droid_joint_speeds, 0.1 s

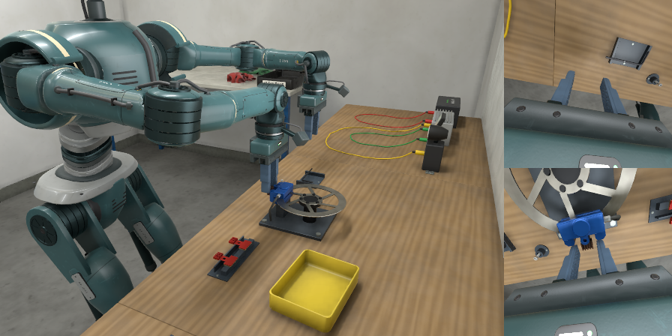R joints 85 10 -94 89 -95 85 -92, 433 24 78, 1 -1 -100, -15 -99 1, 30. L joints 77 60 -76 96 -96 93 -154, 475 335 115, -1 0 -100, -15 -99 0, 44. Torso joints 387. Base. Camera 658 -777 476, -29 87 -39, 95 32 0

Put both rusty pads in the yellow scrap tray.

[-0.05, 0.00, -0.04, -0.02, -0.05, -0.05, -0.01, 0.73, 0.00, 0.00, 0.00, 0.00, 0.00, 0.00, 0.00, 0.60, 0.000, 0.000, 0.000, 0.00]
